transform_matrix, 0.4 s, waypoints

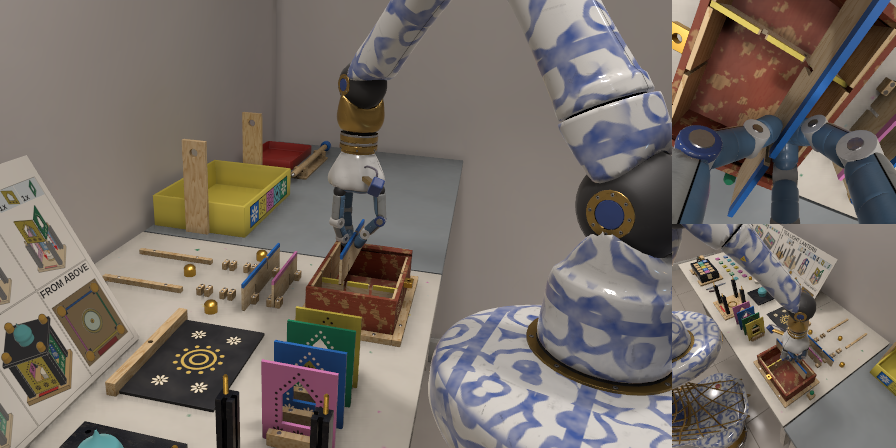R 466 -167 892, -1 4 -100, 96 30 0, 0, tips 0 -9 145, 5 4 145, -5 4 145. Base. Camera 38 641 1273, 46 -81 -36, -86 -51 4
matrix: -0.296 0.955 -0.012 0.466 0.954 0.296 0.040 -0.167 0.042 0.001 -0.999 0.892; gripper: 0.000; thumb: 0.000 -0.009 0.145; index: 0.005 0.004 0.145; middle: -0.005 0.004 0.145
base: 0.000 0.000 0.000

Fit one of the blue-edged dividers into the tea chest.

matrix: -0.296 0.955 -0.003 0.467 0.955 0.296 0.016 -0.167 0.016 0.002 -1.000 0.827; gripper: 0.043; thumb: 0.000 0.021 0.123; index: -0.030 -0.017 0.109; middle: 0.029 -0.017 0.108
